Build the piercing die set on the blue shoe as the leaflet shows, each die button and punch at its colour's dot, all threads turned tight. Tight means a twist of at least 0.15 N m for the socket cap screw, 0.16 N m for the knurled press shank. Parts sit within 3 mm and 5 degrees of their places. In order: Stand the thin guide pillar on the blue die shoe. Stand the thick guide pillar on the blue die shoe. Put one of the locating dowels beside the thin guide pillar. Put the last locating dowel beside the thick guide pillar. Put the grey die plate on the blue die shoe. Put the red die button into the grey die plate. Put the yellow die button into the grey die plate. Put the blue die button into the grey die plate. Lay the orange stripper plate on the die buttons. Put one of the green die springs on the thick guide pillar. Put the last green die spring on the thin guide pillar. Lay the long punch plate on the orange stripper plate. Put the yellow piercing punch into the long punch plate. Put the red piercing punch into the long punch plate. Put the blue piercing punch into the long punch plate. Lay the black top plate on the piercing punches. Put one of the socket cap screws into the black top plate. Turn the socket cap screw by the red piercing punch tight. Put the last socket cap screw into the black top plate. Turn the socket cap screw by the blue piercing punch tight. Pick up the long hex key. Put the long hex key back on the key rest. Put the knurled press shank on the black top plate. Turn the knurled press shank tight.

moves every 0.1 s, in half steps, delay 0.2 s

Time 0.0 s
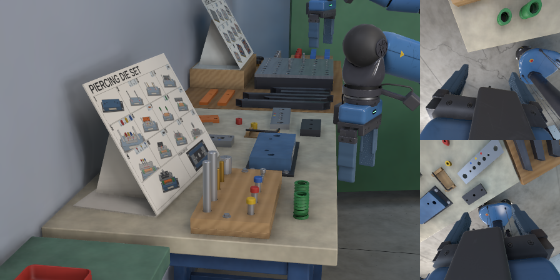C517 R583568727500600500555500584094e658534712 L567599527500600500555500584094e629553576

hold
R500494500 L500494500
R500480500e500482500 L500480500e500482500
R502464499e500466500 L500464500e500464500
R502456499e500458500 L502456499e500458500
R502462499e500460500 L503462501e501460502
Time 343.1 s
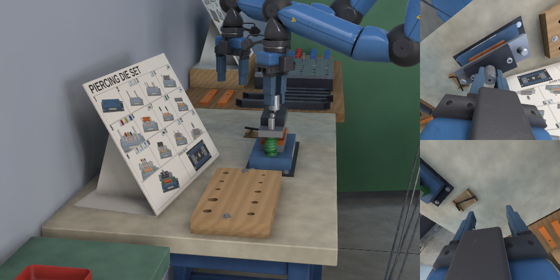C517 R517593710500600500425500566070e596543702 L541593642499600500424499435026e610551606

L500494500
hold
hold
hold
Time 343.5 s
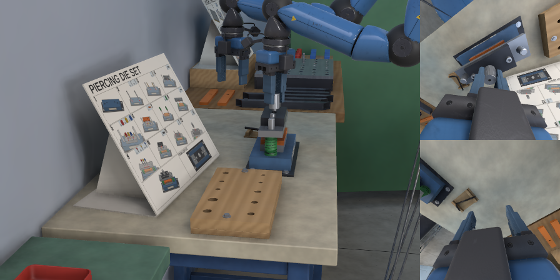C517 R516593710500600500425500566070e596543702 L540592642499600500424499435026e610551606

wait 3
L502500499501502502500
L500500500505502504500
L500502500505500504500
L500506500
L500506500
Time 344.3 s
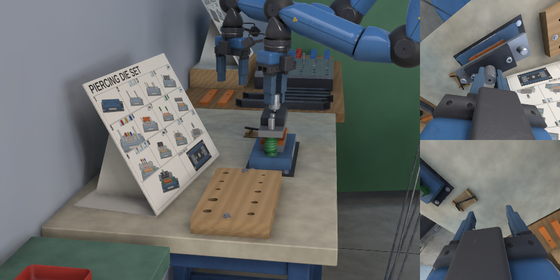C517 R516593710500600500425500566070e596543702 L540593642497600502423499436026e611552605

hold
L500498500
hold
hold
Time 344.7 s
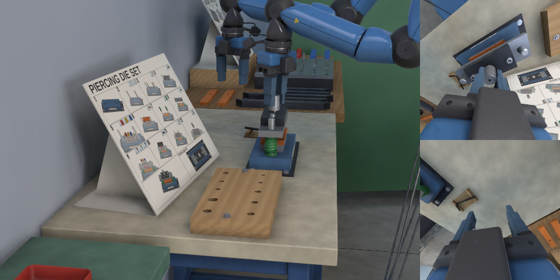C517 R517593710500600500425500566070e596543702 L541593642497600503423499436026e612552605

hold
hold
hold
L501500502500548500500
L501500502500598500500
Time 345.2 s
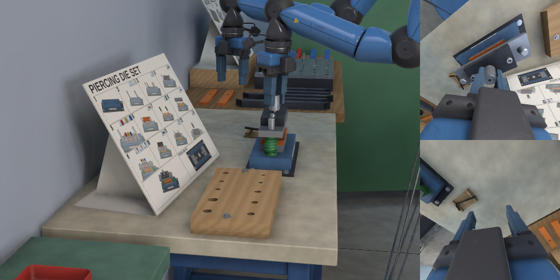C517 R517593710500600500425500566070e596543702 L541593642497600503423499436026e612552605

L501500502500612500500
L501500502500614500500
L501498502500614500500
L501498502500614500500
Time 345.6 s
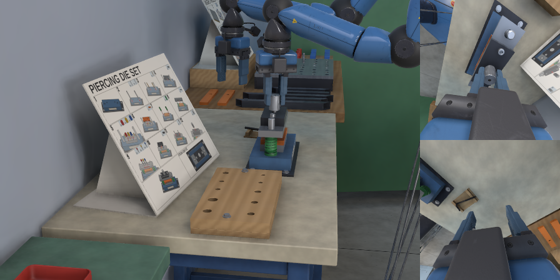C517 R517593710500600500425500566070e596543702 L541593642499600504400499499026e611552605

L501498502500614500500
L503498501500614500500
L502498499502614499500
L502498499502616499500
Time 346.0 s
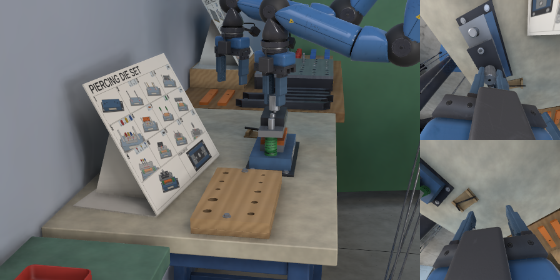C517 R516593710500600500425500566070e596543702 L541593642503600503435500576026e609551605

L502498499500616500500
L502498499502614499500
L500498500502614499500
L500498500502614499500
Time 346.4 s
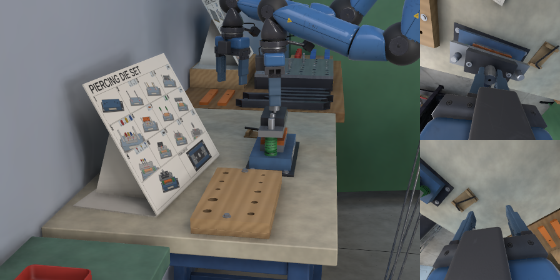C517 R516593710500600500425500566070e596543702 L541594642504600500516500599026e608550606

L500498500502614499500
L500498500502614499500
L500498500502614499500
L500498500502614499500
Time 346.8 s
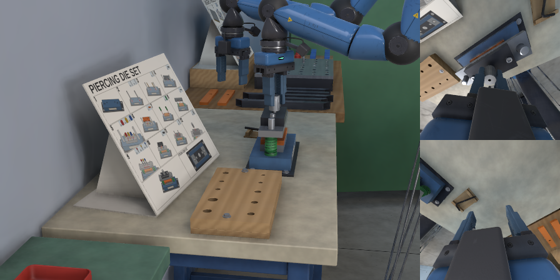C517 R517593710500600500425500566070e596543702 L541594642503600497586499551026e608550607

L500498500502614499500
L500498500502614499500
L500498500502614499500
L500498500500614500500
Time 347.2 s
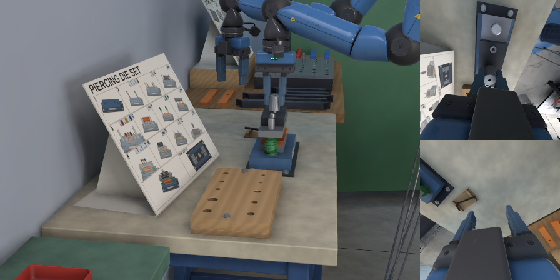C517 R517593710500600500425500566070e596543702 L541594642499600496594500467026e610551607

L500498500500614500500
L498498501500614500500
L498498501500614500500
L498498501500608500500
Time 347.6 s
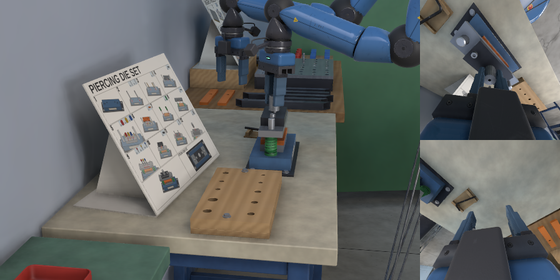C517 R517593710500600500425500566070e596543702 L541594642496600498536500407026e611552606

L500498500500566500500
L500498500500522500500
hold
hold
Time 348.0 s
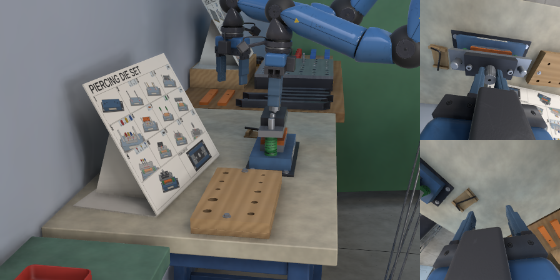C517 R517593710500600500425500566070e596543702 L541594642496600501475500403026e612552605

L500500500498500501510
L500500500498500501508
hold
hold
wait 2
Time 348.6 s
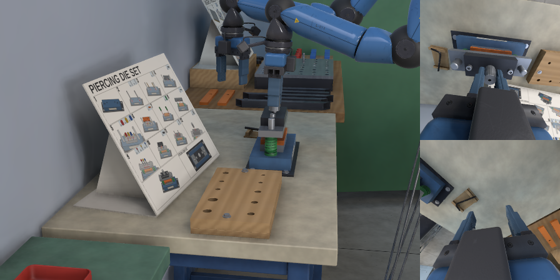C517 R517593710500600500425500566070e596543702 L540594642496600500475499403034e612552605

L500498500500492500500
L500498500500452500500
L502500499500406500500
L502500499500386500500
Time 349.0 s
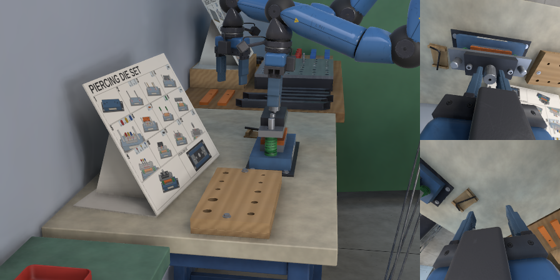C517 R517593710500600500425500566070e596543702 L540594642496600500482499402034e612552605

L502500499500382500500
L502500499500382500500
L502500499500384500500
L502498499500384500500
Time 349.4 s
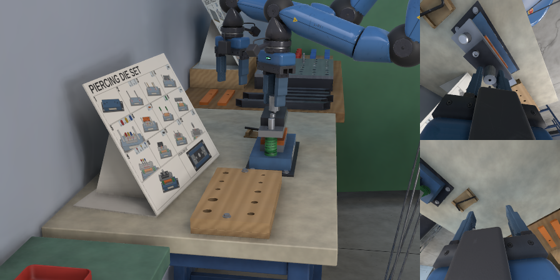C517 R517593710500600500425500566070e596543702 L541594642497600497562499422034e611551606

L502498499500382500500
L502500499500382500500
L502500499500382500500
L501498502500382500500
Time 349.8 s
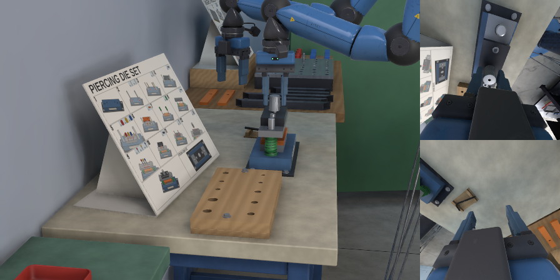C517 R517593710500600500425500566070e596543702 L541594642501600496600499500034e609551607

L501498502500382500500
L500500500500384500500
L500500500500384500500
L501500502500382500500
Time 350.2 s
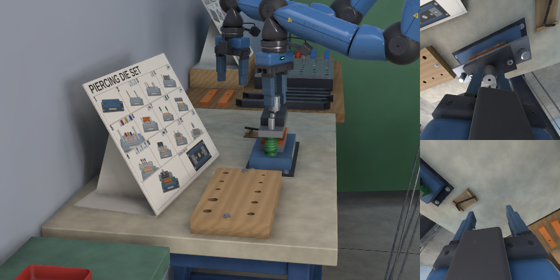C517 R517593710500600500425500566070e596543702 L541594642504600498563499578034e608550607

L501500502500382500500
L501500502500382500500
L501498502500382500500
L500498500500384500500
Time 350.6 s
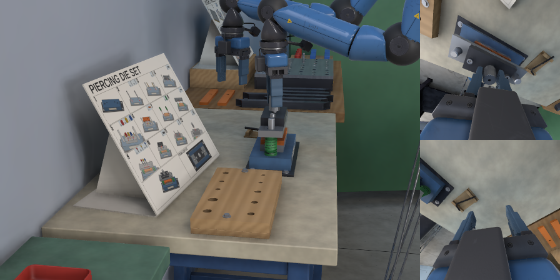C517 R517593710500600500425500566070e596543702 L541594642504600501478500598034e608551606

L500500500500384500500
L500500500500382500500
L498500501501382502500
L498500501501382502500
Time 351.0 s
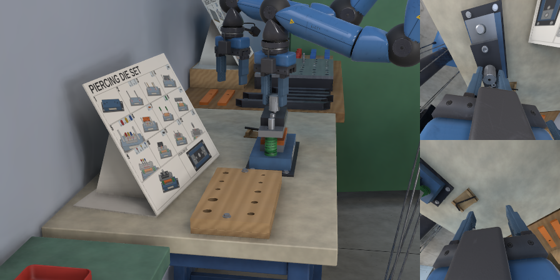C517 R517593710500600500425500566070e596543702 L541594643502600504410500544034e610551605

L499498498500382500500
L499498498500384500500
L500500500500392500466
L500500500500432500500
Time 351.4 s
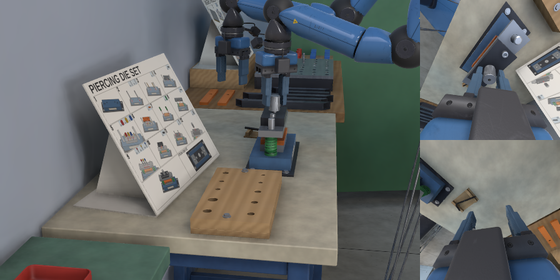C517 R517593710500600500425500566070e596543702 L540594642497600504410499457034e611552605

L500500500500476500500
hold
hold
hold
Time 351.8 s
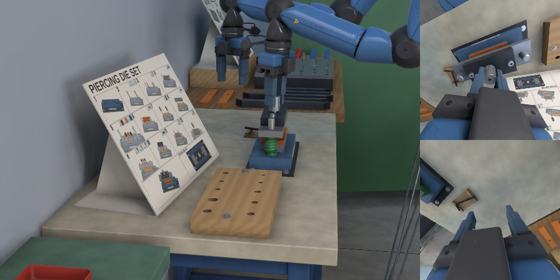C517 R517593710500600500425500566070e596543702 L540594642496600502434499425026e612552605

L500500500500508500500
L500500500500550500500
L501500502500594500500
L503500501500614500500
L502500499500618500500
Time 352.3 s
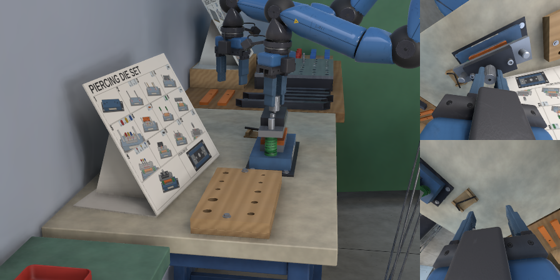C517 R517593710500600500425500566070e596543702 L540594643497600503423500436026e612552605

L502500499500616500500
L502500499500616500500
L502500499500618500500
L502500499500618500500
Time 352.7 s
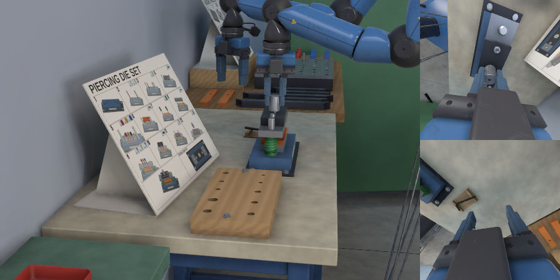C517 R517593710500600500425500566070e596543702 L541594643500600504402500518026e610552605

L500500500500618500500
L500500500500618500500
L500500500500618500500
L500500500500618500500
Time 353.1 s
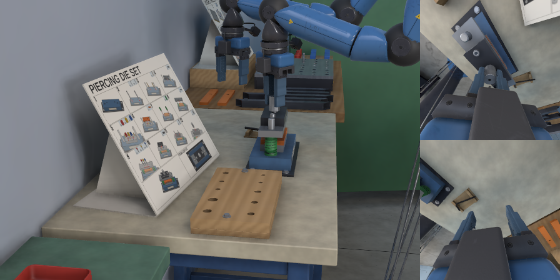C517 R517593710500600500425500566070e596543702 L541594642504600502453500588026e609551606

L500500500500618500500
L500500500500616500500
L500500500502616499500
L500500500502618499500
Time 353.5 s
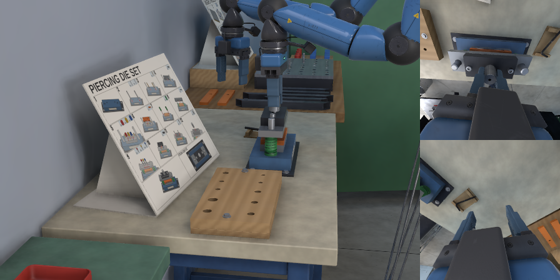C517 R517593710500600500425500566070e596543702 L541594642504600499540500592026e608550606

L500500500500618500500
L498500501500618500500
L498498501500618500500
L498498501500618500500
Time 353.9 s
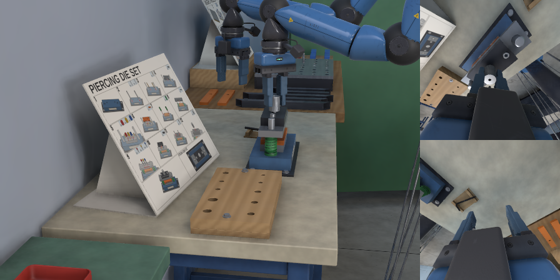C517 R517593710500600500425500566070e596543702 L541594642502600496596500526026e609551607

L498498501500618500500
L501498502500618500500
L501498502500616500500
L501498502499618498500
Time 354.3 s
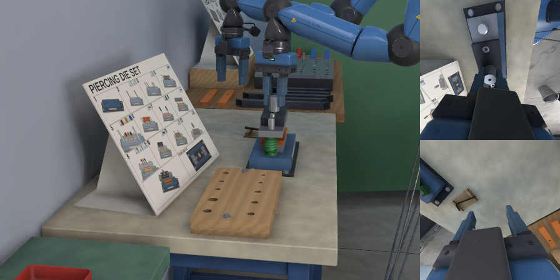C517 R517593710500600500425500566070e596543702 L540594642498600496580500441026e610551606

L501498502499618498500
L501498502500608500500
L501498502500568500500
hold
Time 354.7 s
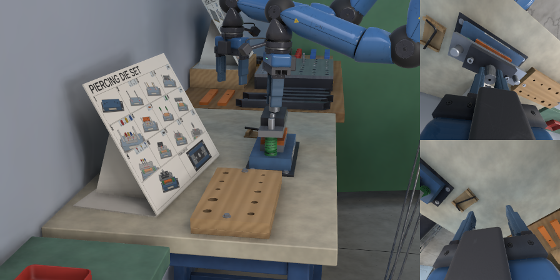C517 R516593710500600500425500566070e596543702 L540594642495600499504500400026e612552605

L500498500500504500500
hold
hold
hold
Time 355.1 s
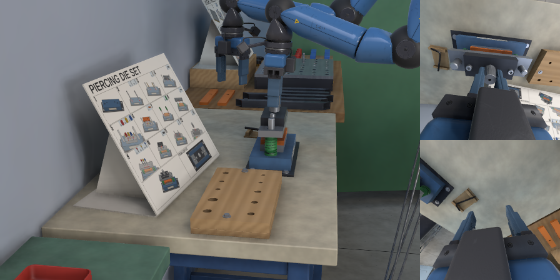C517 R516593710500600500425500566070e596543702 L540594642495600501474500403026e612552605

hold
hold
hold
L499498503
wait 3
L500498500500500500510
L500498500500500500508
hold
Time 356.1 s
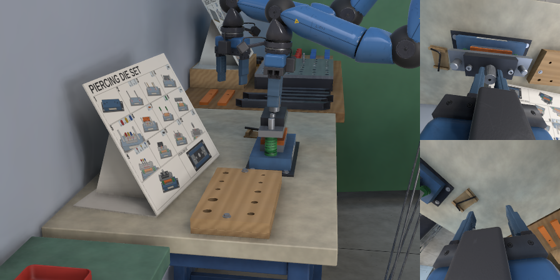C517 R517593710500600500425500566070e596543702 L540594642496600501474500403026e612552605

hold
hold
hold
L500500500500474500500
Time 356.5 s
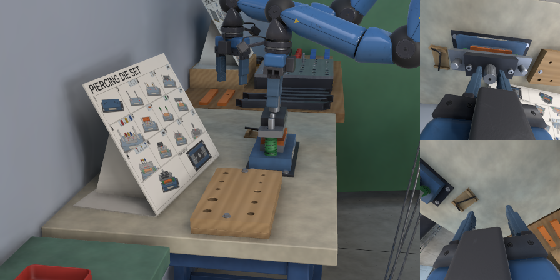C517 R517593710500600500425500566070e596543702 L540594642495600501474500403034e612552605

L500498500500426500500
L502498499500392500500
L502500499499384498500
L502500499499382498500
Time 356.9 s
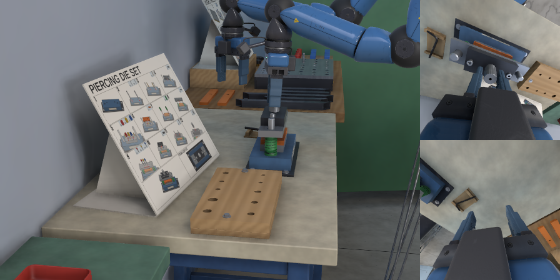C517 R517593710500600500425500566070e596543702 L540594642495600499511500401034e612552605

L502500499500382500500
L502500499500382500500
L502500499500382500500
L502498499500384500500
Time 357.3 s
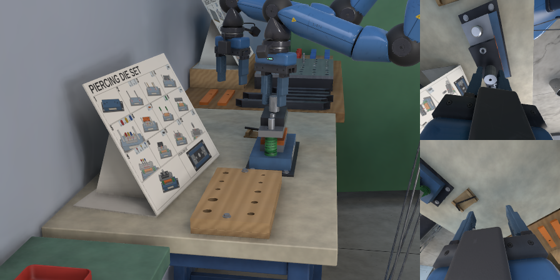C517 R517593710500600500425500566070e596543702 L540594642498600496584499446034e610551606

L503498501500384500500
L503498501500382500500
L501500502500382500500
L500500500500382500500
